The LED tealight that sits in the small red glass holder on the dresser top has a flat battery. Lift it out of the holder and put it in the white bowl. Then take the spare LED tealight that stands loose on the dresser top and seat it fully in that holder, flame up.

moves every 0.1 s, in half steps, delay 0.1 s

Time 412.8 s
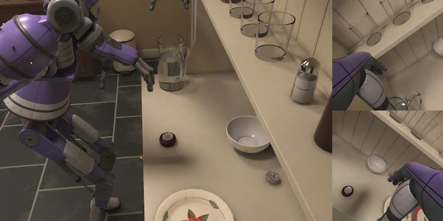C538 R472604418500600500600500506096t515488623i521606624m504606625r487607622e388595394 L502592517500600500400500494096t515512623i521394624m504394625r487393622e469559589

hold
Rm500498500
Ri498500500m500481499r500489501
Ri496500500m500456485r500458494
Ri495500500m502445462r502437467
Rm502458456r503449447
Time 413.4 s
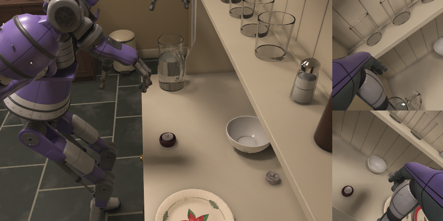C538 R472604418500600500600500506086t515488623i518605624m504573618r487578620e388595394 L502592517500600500400500494096t515512623i521394624m504394625r487393622e469559589

Ri498500500m502482468r502477457
Rr501496479
Rm500499494r500499493
Ri500499500m500500496r500500495
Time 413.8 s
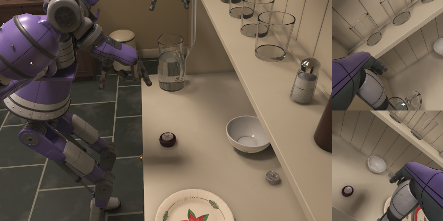C538 R472604418500600500600500506071t515488623i516605624m506544577r490540570e388595394 L502592517500600500400500494096t515512623i521394624m504394625r487393622e469559589

R504508504t500506501i500494501
R511522511500498500500t500511501i500489501
R521542524500494500500t500512501i499485498
R531562534500494500500t500511499i499486492
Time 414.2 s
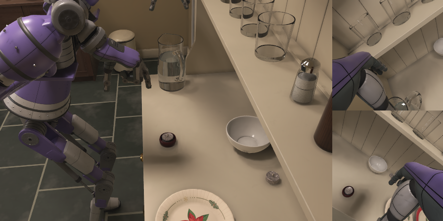C538 R474608420500600500600500507059t515496624i516596625m506544575r490540567e388595394 L502592517500600500400500494096t515512623i521394624m504394625r487393622e469559589

R538576541500494500500t500511494i500487485
R543580545500492500500t500513485i501489485
R544584547500492500500t501511484i501497492
R545586548500492497500t500504490i501497496
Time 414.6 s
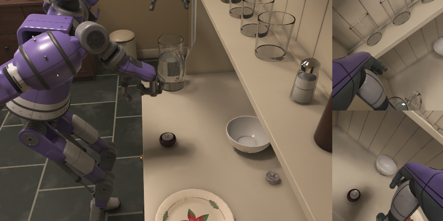C538 R482624429499600500599501513033t516512615i516578609m506544575r490540567e393594393 L502592517500600500400500494096t515512623i521394624m504394625r487393622e469559589

R543588548500492497500t500504495i500498499
R541590544500494500500t500505500i501495499m500500499r500500499
R538594541500494500500t500502498i500499500
R533594532500494497500t500504499i501495499r500500499
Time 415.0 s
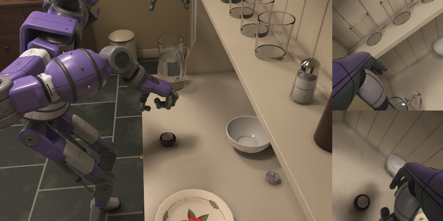C538 R491644439499600500598501518026t516518608i516575607m506544574r490540566e406595390 L502592517500600500400500494096t515512623i521394624m504394625r487393622e469559589

R524594527500494497500t500509497i501490497m500500497r500500497
R517594520500494500500t500499499i499502500m500500501r500500501
R511580511500496500500t500497500i499505501r500500501
R507558504m500500502
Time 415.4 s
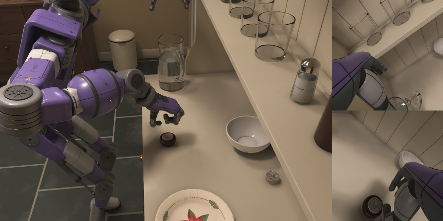C538 R496666445499600500597501523023t516520606i517574607m506544574r490540566e419600389 L502592517500600500400500494096t515512623i521394624m504394625r487393622e469559589

R503530503
R500510500
hold
hold
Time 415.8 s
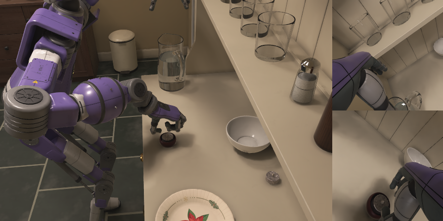C538 R497670445500600500597500523026t516518606i516575607m506544574r490540566e420601389 L502592517500600500400500494096t515512623i521394624m504394625r487393622e469559589

R500502500
R500510500
R499520501
R499526501
R499526501
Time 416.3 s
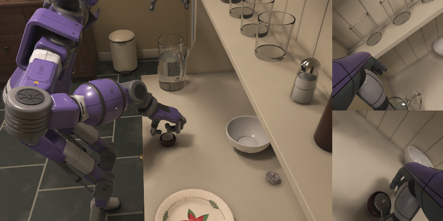C538 R497673445500600500597500523026t516518606i516575607m506544574r490540566e422602389 L502592517500600500400500494096t515512623i521394624m504394625r487393622e469559589

R500520500
R500516500
R500508500
hold
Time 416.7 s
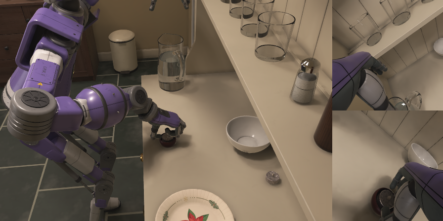C538 R496677445500600500597500523026t516518606i516575607m506544574r490540566e423603389 L502592517500600500400500494096t515512623i521394624m504394625r487393622e469559589

hold
Rt501505500i501495500
hold
Ri501495500
Ri500495500
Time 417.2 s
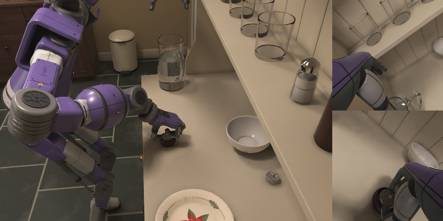C538 R496678445500600500597500523020t516522606i517571607m506544574r490540566e423603389 L502592517500600500400500494096t515512623i521394624m504394625r487393622e469559589

Rt500497500i500499500
Rt500500499i500498499m500500498r500500499
R500502500t500502499m500500497r500500497
Rt500504499i500496499m500500497
Rm500500497r500500497
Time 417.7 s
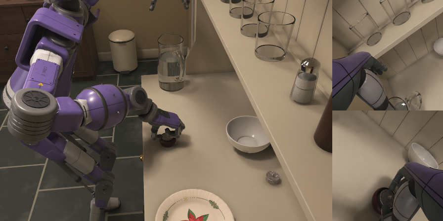C538 R496678445500600500597500523020t517522606i517570607m506544572r490540564e423603389 L502592517500600500400500494096t515512623i521394624m504394625r487393622e469559589

Ri501494499m500500497r500500497
Rt500504499m500500497
R501494499t500505499i501493498m500500497r500500497
R501482499m500500497r500501497
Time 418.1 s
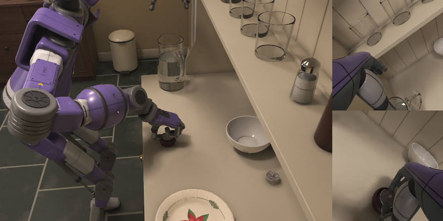C538 R496677445500600500597500523019t517522607i517570608m506544569r490540561e423603389 L502592517500600500400500494096t515512623i521394624m504394625r487393622e469559589

R503466500
R503448500m500500497r500501498
R516436499500504500500
R541430496500510500500m500501497r500501498
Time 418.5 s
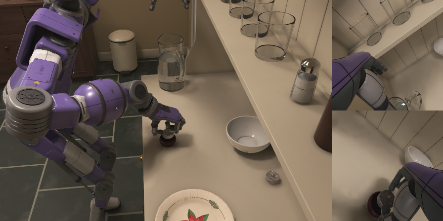C538 R497668445500600500597500522019t517522607i517569608m506544565r490541558e421601389 L502592517500600500400500494096t515512623i521394624m504394625r487393622e469559589

R566442493500514500500
R588466491500518500500
R602488491500520500500e583530515
R603500490500522500500e585524522
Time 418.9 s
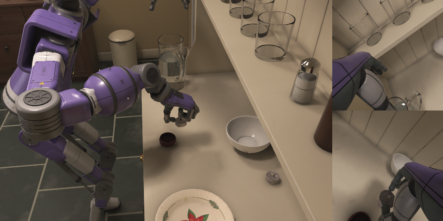C538 R510658444500600500599500513020t517522607i517569608m506545563r490542556e430605390 L502592517500600500400500494096t515512623i521394624m504394625r487393622e469559589

R605502488499522499500
R605504488499524499500
R605504488499524499500
R606504487499524499500
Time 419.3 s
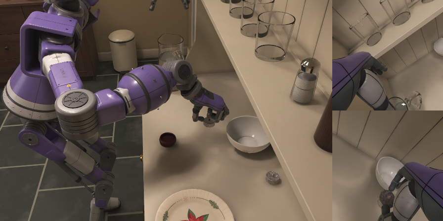C538 R536658441499600501600501494020t517522607i517569608m506545563r490542556e453611399 L502592517500600500400500494096t515512623i521394624m504394625r487393622e469559589

R599504488499522499500
R593504488497520497500
R578504490497518497500
R555504493500516497500
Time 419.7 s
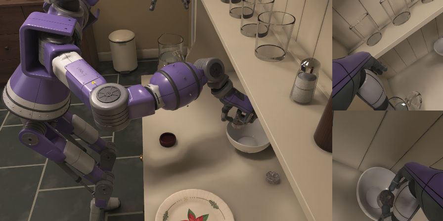C538 R555659439499600500598501480020t517522607i517569608m506545563r490542556e465613407 L502592517500600500400500494096t515512623i521394624m504394625r487393622e469559589

R534502494500512497500
hold
hold
R500502500499500499500
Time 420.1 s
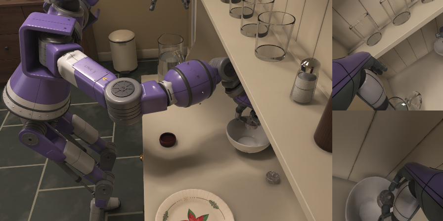C538 R563659438500600501596500472020t517522607i517569608m506545563r490542556e471614413 L502592517500600500400500494096t515512623i521394624m504394625r487393622e469559589

hold
hold
R499514499
R497530497
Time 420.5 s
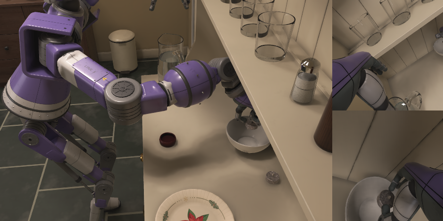C538 R563660438500600500596500472020t517522607i517569608m506545563r490542556e471614413 L502592517500600500400500494096t515512623i521394624m504394625r487393622e469559589

R499550499
R500562500
R500562500
R500548500
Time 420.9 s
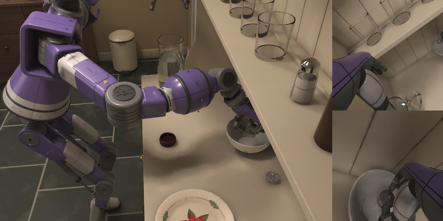C538 R563669438500600500596500472020t517522607i517569608m506545563r490542556e470618413 L502592517500600500400500494096t515512623i521394624m504394625r487393622e469559589

R500534500
R499522501
R500512500
R500504500
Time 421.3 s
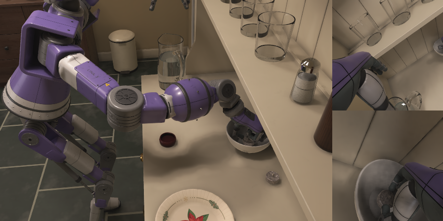C538 R563678438500600500596500472020t517522607i517569608m506545563r490542556e470621414 L502592517500600500400500494096t515512623i521394624m504394625r487393622e469559589

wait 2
Rt500504498i501495498r500501500
Rt500501499i500498499
Rt500499500i500501500r500499500
Rt500498500r500499500
Rt500497500i500502500
Rt500497500i500503500
